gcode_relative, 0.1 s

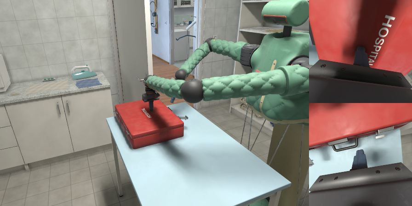R 548 -465 122, 35 5 -93, 17 -99 1, 0. L 724 -381 118, 1 0 -100, 99 17 0, 0. Base. Camera 957 1034 808, -16 -90 -41, -98 20 -4

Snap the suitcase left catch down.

T1 G91 G1 X-2.9 Y16.2 Z2.6
T2 G91 G1 X0.0 Y0.0 Z0.0 A0.0 B0.0 C0.0 S0.4
